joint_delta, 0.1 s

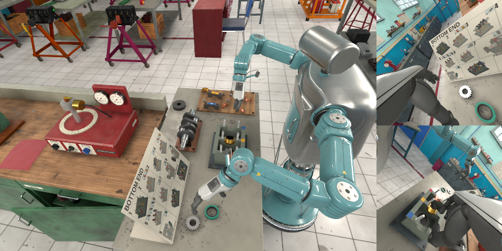R joints 109 26 -87 107 102 -57 -8, 421 24 206, 7 -1 -100, 4 100 0, 17, tips 17 24 106, 17 69 108, 6 44 74. L joints 100 85 -78 99 64 -78 50, 491 547 199, 0 0 -100, -81 -58 0, 96, tips 15 12 123, 21 -106 124, 4 -106 125. Torso joints 287. Base. Camera 434 907 938, 20 -69 -70, -98 -21 -7

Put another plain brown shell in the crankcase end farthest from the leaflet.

R479615495589503502479501t500500501i500500500m500500499 L499500499500499500501500 B500500500
